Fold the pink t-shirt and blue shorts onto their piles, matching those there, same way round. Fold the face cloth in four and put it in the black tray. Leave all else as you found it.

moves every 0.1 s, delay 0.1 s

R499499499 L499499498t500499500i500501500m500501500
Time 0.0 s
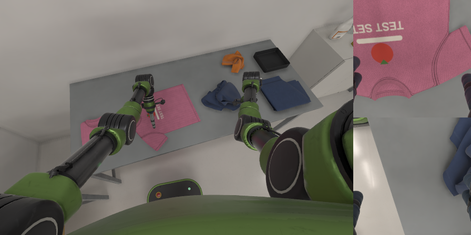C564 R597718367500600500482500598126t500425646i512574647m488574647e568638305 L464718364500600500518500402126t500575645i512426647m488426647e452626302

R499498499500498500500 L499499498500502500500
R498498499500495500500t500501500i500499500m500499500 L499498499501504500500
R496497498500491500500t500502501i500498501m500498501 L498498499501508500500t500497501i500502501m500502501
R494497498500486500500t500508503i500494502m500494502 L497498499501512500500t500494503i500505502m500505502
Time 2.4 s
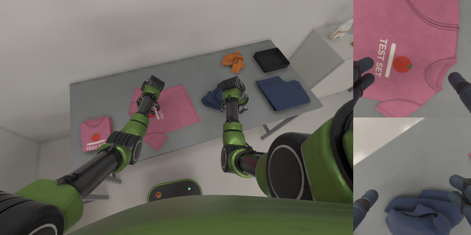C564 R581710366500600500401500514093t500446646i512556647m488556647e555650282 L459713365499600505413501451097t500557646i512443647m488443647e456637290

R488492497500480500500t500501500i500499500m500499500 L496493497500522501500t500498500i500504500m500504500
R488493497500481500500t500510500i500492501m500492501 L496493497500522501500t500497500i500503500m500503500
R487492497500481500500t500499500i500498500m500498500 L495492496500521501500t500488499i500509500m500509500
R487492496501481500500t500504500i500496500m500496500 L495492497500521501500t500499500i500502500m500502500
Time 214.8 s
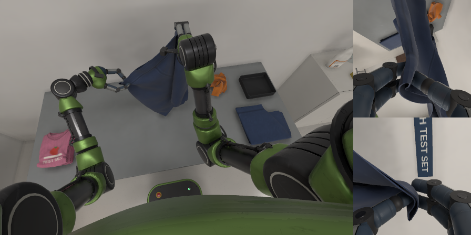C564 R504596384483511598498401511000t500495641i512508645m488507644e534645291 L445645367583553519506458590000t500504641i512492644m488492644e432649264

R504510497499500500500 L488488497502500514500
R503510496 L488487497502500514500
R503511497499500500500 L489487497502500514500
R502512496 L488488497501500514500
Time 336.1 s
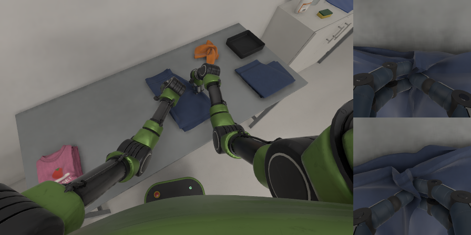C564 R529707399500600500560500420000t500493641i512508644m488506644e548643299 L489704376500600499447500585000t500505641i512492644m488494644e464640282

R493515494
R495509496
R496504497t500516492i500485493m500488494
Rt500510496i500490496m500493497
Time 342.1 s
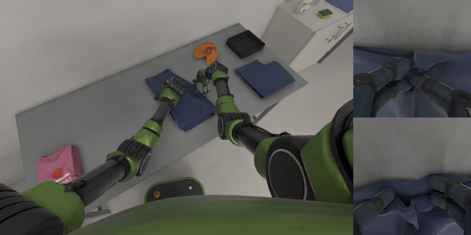C564 R536714404490599492560500420046t500468646i512531647m488531646e552637310 L489704376500600499447500585000t500505641i512492644m488494644e464640282

hold
hold
R499500499m500501501
R499501499
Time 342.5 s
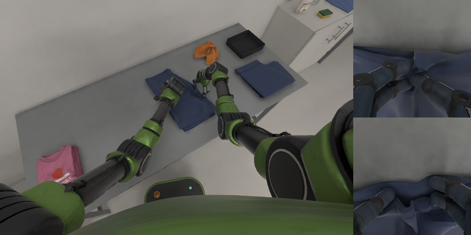C564 R536714403490599492560500420046t500468646i512531647m488531646e552637310 L489704376500600499447500585000t500505641i512492644m488494644e464640282

R499501499
R499502499
Rt500501500i500499500m500499500
R499502498t500506499i500496499m500495499
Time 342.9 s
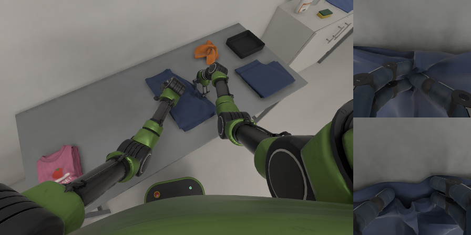C564 R536715404490599492560500420046t500468646i512531647m488532647e552637310 L489704376500600499447500585000t500505641i512492644m488494644e464640282

Rt500510498i500492499m500491498
Rt500512497i500490499m500489498
Rt500511497i500490499m500490498
Ri500492499m500493499
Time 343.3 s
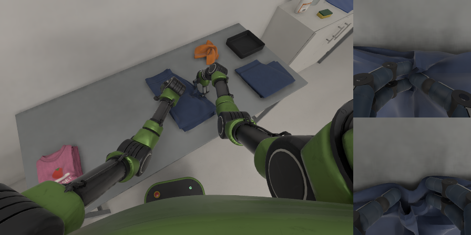C564 R536715404490599492560499420028t500478643i512524645m488523645e552637310 L489704376500600499447500585000t500505641i512492644m488494644e464640282

R499501499t500503500i500495500
R499501499t500499502i500498501m500499501
R499502499t500498502i500500501
hold
R499502498t500498501 L500499499
Rt500497501i500501501m500501500
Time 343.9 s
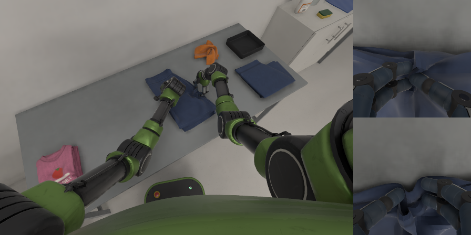C564 R536715404490599492560499420022t500481644i512520645m488519646e552637311 L490704376500600500447500585000t500505641i512492644m488494644e464640282

Rt500495501i500503501m500503501
Rt500494501i500505501m500505501
Rt500494501
Rt500495501i500505502m500505501 L499499499
R500501498t500498501i500503502m500501501
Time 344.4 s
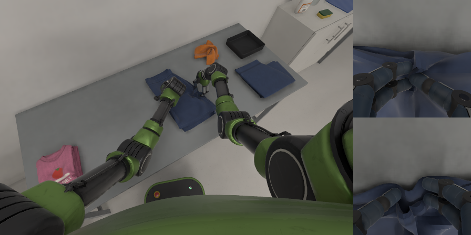C564 R536715404490599492560500420028t500477645i512521645m488522646e552637310 L490704376500600500447500585000t500505641i512492644m488494644e464640282

R500502498t500504500i500499501m500497500
Rt500510497i500495499m500492498
Rt500513496i500492498m500490497
Rt500512496i500491498m500490497
R499501498t500508497i500492498m500492498
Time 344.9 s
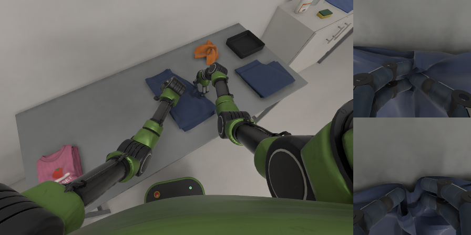C564 R536715404490599492560499420016t500484643i512518645m488517645e552637311 L490704376500600500447500585000t500505641i512492644m488494644e464640282

Rt500507498i500493499m500493499
R499501498t500506499i500494499m500494499
Rt500503500i500496500m500496500
R499502498t500500501i500499501m500498500
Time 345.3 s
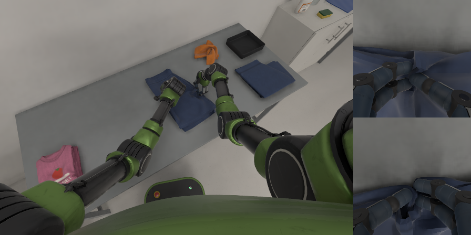C564 R536716404490599492560500420002t500492641i512510643m488510644e552637310 L490704376500600499447500585000t500505641i512492644m488494644e464640282

Rt500498502i500501502m500499501
Rt500497502i500502502m500500501
Rm500501501
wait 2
Rt500504499i500498500m500497499
Rt500509496i500494498m500493497
Rt500509496i500493498m500492497
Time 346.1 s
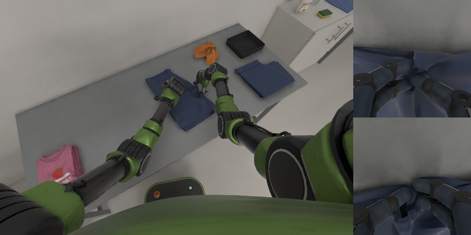C564 R536716404490599492560500420003t500490643i512510644m488510645e552637311 L490704376500600500447500585000t500505641i512492644m488494644e464640282

R499502498t500511495i500492497m500490496
Rt500517491i500486495m500485493
Rt500518490i500486494m500484493
Rt500518490m500483492
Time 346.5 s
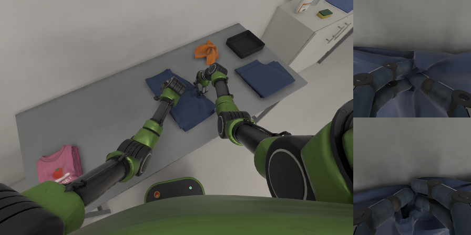C564 R536716404490599492560500420000t500493642i512507643m488509644e552637311 L490704376500600499447500585000t500505641i512492644m488494644e464640282

Ri500487494
R500503498t500516491i500487494
Rm500482492
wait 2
R499501498
R499498498
R499494497
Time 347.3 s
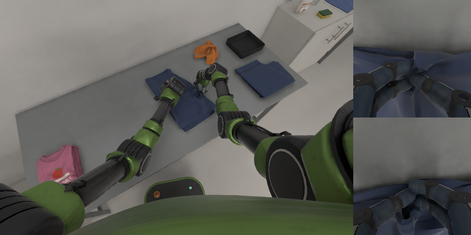C564 R536716404490599492560500420000t500495641i512504643m488508645e552637311 L490704376500600500447500585000t500505641i512492644m488494644e464640282

R499490497t500516491
R500486498t500516491i500488494
R500483498t500516491m500482491
R500482499
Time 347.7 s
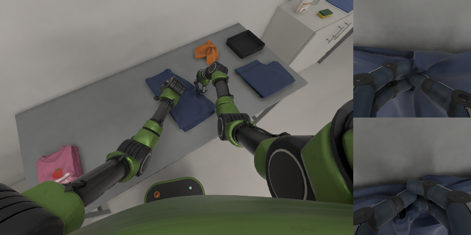C564 R536712403490599492560500420000t500497640i512502642m488507645e552638308 L490704376500600499447500585000t500505641i512492644m488494644e464640282

R499482499501501500500
R499483499
R499485499
R499487499
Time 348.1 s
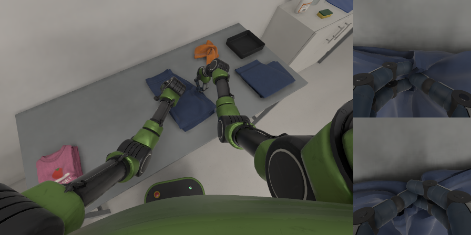C564 R536707403490599493560500420000t500498640i512502642m488507645e552639307 L490704376500600499447500585000t500505641i512492644m488494644e464640282

R499490499
hold
hold
hold
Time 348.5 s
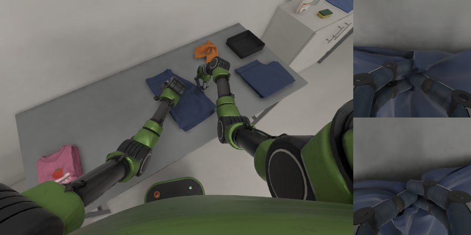C564 R536704403490599493560500420000t500498640i512502642m488507645e552639307 L490704376500600499447500585000t500505641i512492644m488494644e464640282

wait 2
R500496499 L499496499
R500492499 L499493499
R500488499 L500489499501500500500
R499485498501500500500 L500486498
R499482498 L500483498
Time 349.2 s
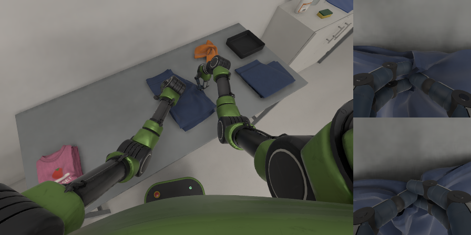C564 R536702403490599493560500420000t500498640i512502642m488507645e552639306 L490702376500600500447500585000t500505641i512492644m488494644e464640282

R499480498501500501500 L499481498501500501500
R499479499501500501500 L499480499
R499479499501500501500 L499480499501500501500
R499479499 L500479499
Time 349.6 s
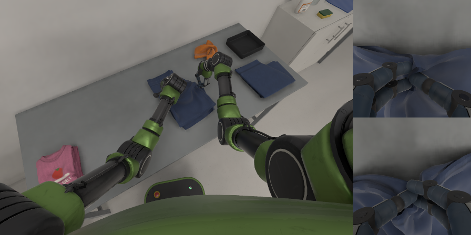C564 R536695403489599495560502420000t500498640i512502642m488507645e552640305 L490694376499600501447498585000t500505641i512492644m488494644e464640281

R499479498501500501500 L500479499501500501500
R499479498 L500479499502500501500
R499479498502500501500 L499479499
R499479499 L499479498
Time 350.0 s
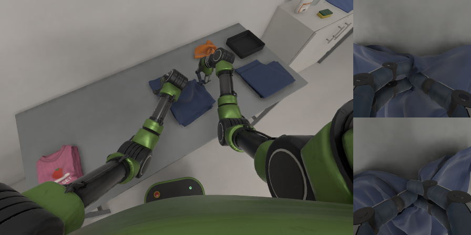C564 R536689403488599496560503420000t500498640i512502642m488507645e552640305 L490688376498600503447497585000t500505641i512492644m488494644e464640281

R499478499 L499479498501500500500
R499478499501500500500 L500479499
R499478499 L500480499501500501500
R499479498501500501500 L500479499501500501500
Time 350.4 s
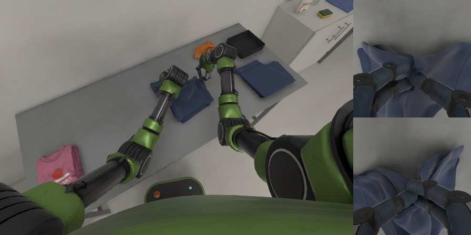C564 R536682403488599497560505420000t500498640i512502642m488507645e552640305 L490682376498600504447496585000t500505641i512492644m488494644e464640281

R499479498501500501500 L500479498501500501500
R500480498501500501500 L500480498
R499482498 L499482499501500500500
R499485499501500500500 L499485499
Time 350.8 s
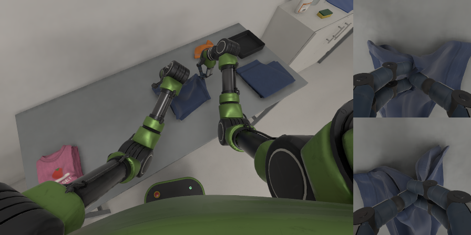C564 R536675403487599499560507420000t500498640i512502642m488507645e552640305 L490675376497600505447494585000t500505641i512492644m488494644e465640281

R499488499501500500500 L499489499501500500500
Ri500489495
L500496499
hold
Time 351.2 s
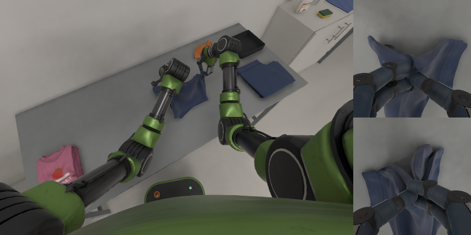C564 R536672403487599499559508420000t500498640i512502643m488507645e553640305 L490672376497600506447493585000t500505641i512492644m488494644e465640282

Ri500489494
hold
hold
hold
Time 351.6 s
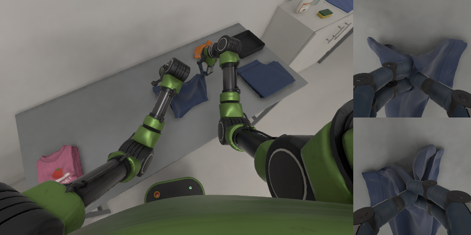C564 R536672403487599499559508420000t500498640i512502643m488507645e553640305 L490672376497600506447493585000t500505641i512492644m488494644e465639282

hold
hold
hold
hold
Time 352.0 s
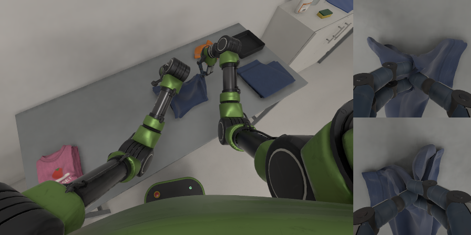C564 R536672403487599499559508420000t500498640i512502643m488507645e553640305 L490672376497600506447493585000t500505641i512492644m488494644e465639282

hold
hold
hold
hold
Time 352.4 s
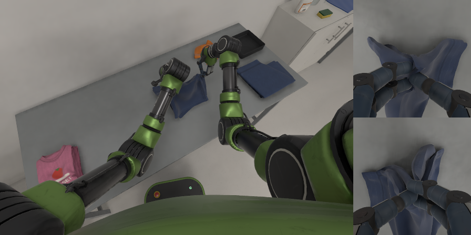C564 R536672403487599499559508420000t500498640i512502643m488507645e553640305 L490672376497600506447493585000t500505641i512492644m488494644e465639282

hold
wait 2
R499495498 L499496498
R499492498501500500500 L499492498
R499487499 L499487498501500501500
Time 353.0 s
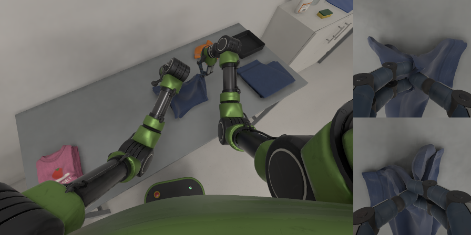C564 R536671403487599499559508420000t500498640i512502643m488507645e553640305 L490671376497600506447493585000t500505641i512492644m488494644e465639282

R499484499501500501500 L499484499
R500480499501500501500 L499481499501500501500
R500478498 L499478499501500501500
R499476498501500501500 L499477498501500501500
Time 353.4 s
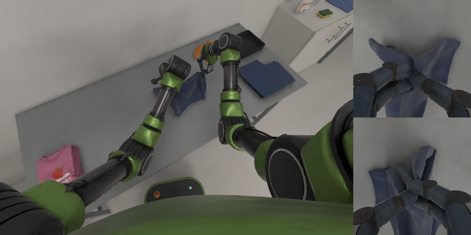C564 R536666403486599501559509420000t500498640i512502643m488507645e553639306 L490666376496600507447492585000t500505641i512492644m488494644e466639283

R499476498501500501500 L499477498
R499476498 L499477498501500501500
R499477498501500501500 L499476498
R499476499 L499476499501500501500
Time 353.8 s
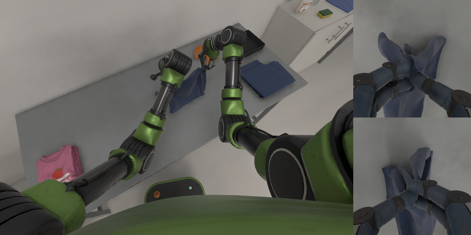C564 R536659403485599502559511420000t500498640i512502643m488507645e553639307 L490659376495600508447491585000t500505641i512492644m488494644e467638284

R499476499501500500500 L499476499501500501500
R499476499501500500500 L499477498
R499476498501500501500 L500476498501500500500
R499477498501500501500 L499477498501500500500
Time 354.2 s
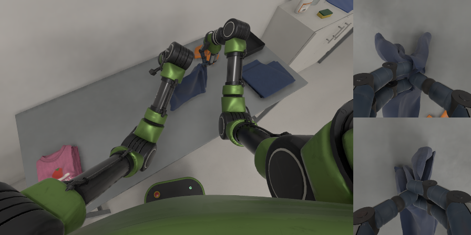C564 R536651403484599503559512420000t500498640i512502643m488507645e553637310 L490651376494599509448489584000t500505641i512492644m488494644e468636286

R500476498 L499476499502500501500
R500476498502500500500 L499477498
R499476498 L500477498
R499478498501500501500 L500478498501500501500
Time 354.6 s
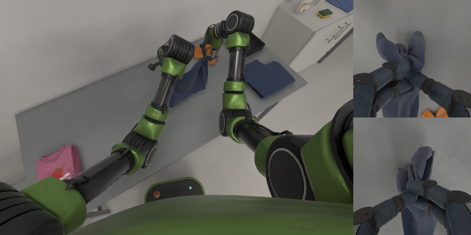C564 R536644403483599504559513420000t500498640i512502643m488507645e553636312 L490644376493599511448487584000t500505641i512492644m488494644e469634288

R499480498501500501500 L499480498
R499484499 L499484498
R499487499 L499487499
hold
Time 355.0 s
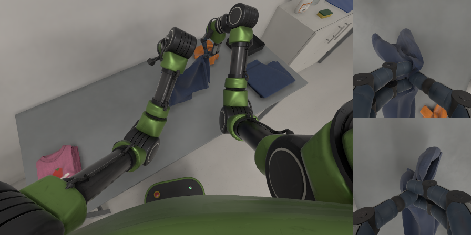C564 R535637403483598506559515421000t500498640i512502643m488507645e553634314 L490637375493599512448486584000t500505641i512492644m488494644e471632290

R499495498 L499495499
hold
L499499498501500500500
L499499498
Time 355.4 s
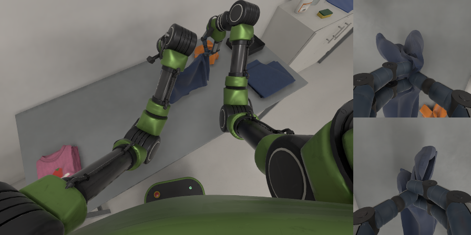C564 R535635403483598506559515421000t500498640i512502643m488507645e554633315 L490635376493599512448486584000t500505641i512492644m488494644e471632290

hold
hold
hold
hold
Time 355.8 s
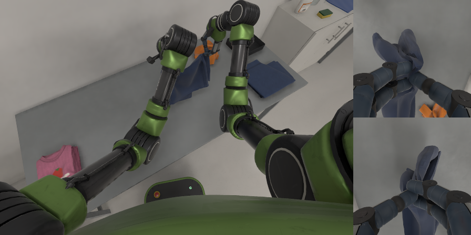C564 R535635403483598506559515421000t500498640i512502643m488507645e553633315 L490635375493599512448486584000t500505641i512492644m488494644e471632290

hold
hold
hold
hold
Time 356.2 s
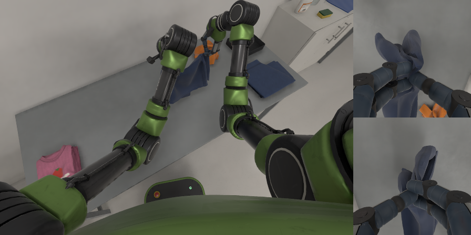C564 R535635403483598506559515421000t500498640i512502643m488507645e554633315 L490635375493599512448486584000t500505641i512492644m488494644e471632290

hold
hold
hold
hold
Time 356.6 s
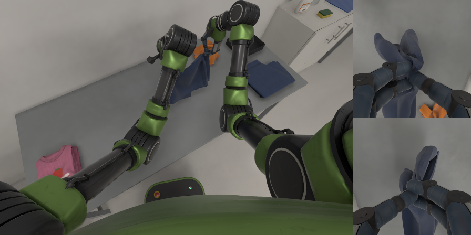C564 R535635403483598506559515421000t500498640i512502643m488507645e554633315 L490635375493599512448486584000t500505641i512492644m488494644e471632290

hold
hold
hold
hold
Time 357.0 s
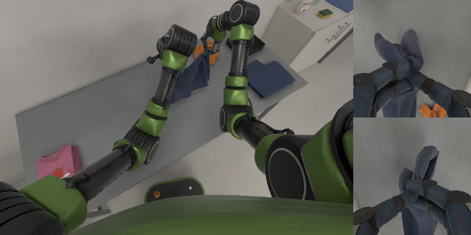C564 R535635403483598506559515421000t500498640i512502643m488507645e554633315 L490635375493599512448486584000t500505641i512492644m488494644e471632290

hold
hold
hold
hold
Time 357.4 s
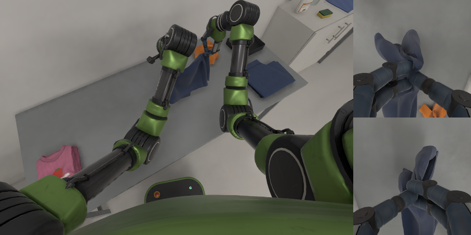C564 R535635403483598506559515421000t500498640i512502643m488507645e554633315 L490635375493599512448486584000t500505641i512492644m488494644e471632290

hold
hold
hold
hold
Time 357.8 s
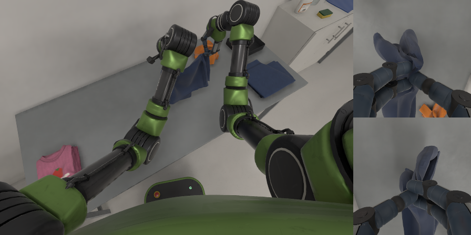C564 R535635403483598506559515421000t500498640i512502643m488507645e553633315 L490635375493599512448486584000t500505641i512492644m488494644e471632290

hold
hold
hold
B500499500
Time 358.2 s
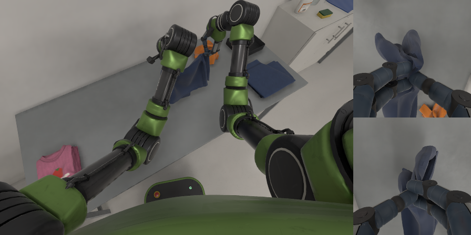C564 R535635403483598506559515421000t500498640i512502643m488507645e554633315 L490635375493599512448486584000t500505641i512492644m488494644e471632290

B501496500
B501490500
B502483500
B503477500
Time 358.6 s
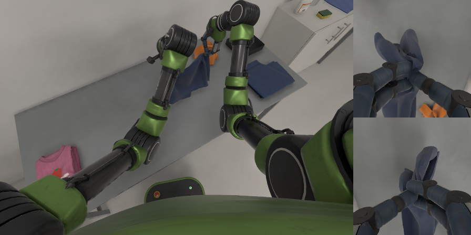C564 R536635403483598506559515421000t500498640i512502643m488507645e555633315 L490635376493599512448486584000t500505641i512492644m488494644e472632291

B504471500
B504466500
B504461501
B505456501
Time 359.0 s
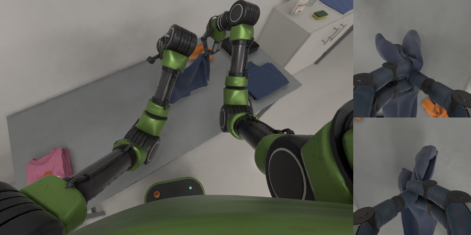C564 R536635403483598506559515420000t500498640i512502643m488507645e554633315 L490635376493599512448486584000t500505641i512492644m488494644e472632290

B506451500
R501499499 B506448500
B507444501
B507441501
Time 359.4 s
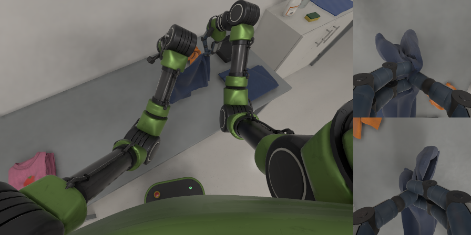C564 R536635403483598506559515421000t500498640i512502643m488507645e554633315 L490635376493599512448486584000t500505641i512492644m488494644e472632290

B508438500
B508436500
B508434501
B508434501
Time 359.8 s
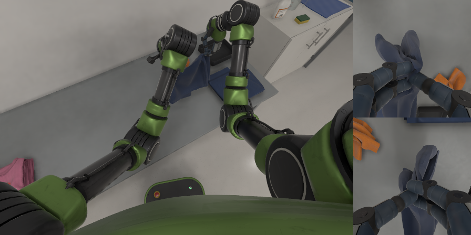C564 R536635403483598506559515421000t500498640i512502643m488507645e554633315 L490635376493599512448486584000t500505641i512492644m488494644e471632290

B508434500
B508434500
B508435501
B508436501
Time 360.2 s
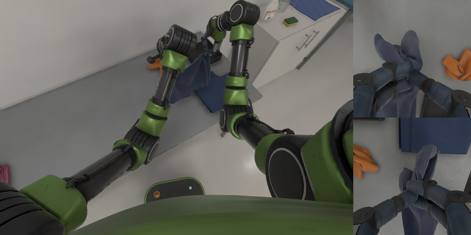C564 R536635403482598506559515421000t500498640i512502643m488507645e557633316 L490635375493599512448486584000t500505641i512492644m488494644e474632291

B507438500
B507441500
B507444501
B506448501
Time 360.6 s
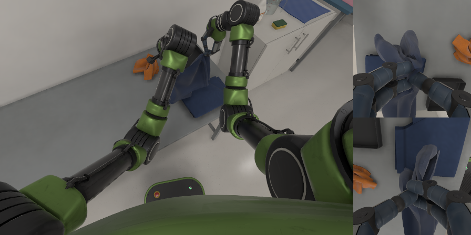C564 R535635403482598506559515421000t500498640i512502643m488507645e553633315 L490635375492599512448486584000t500505641i512492644m488494644e470632290

B505452500
B505456500
B505461500
B504467501
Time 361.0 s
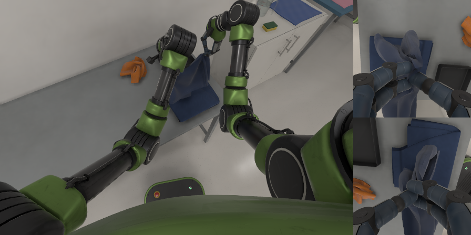C564 R535635403482598506559515421000t500498640i512502643m488507645e555633315 L490635375492599512448486584000t500505641i512492644m488494644e472632291

B504472500
B503477500
B502484500
B501490501
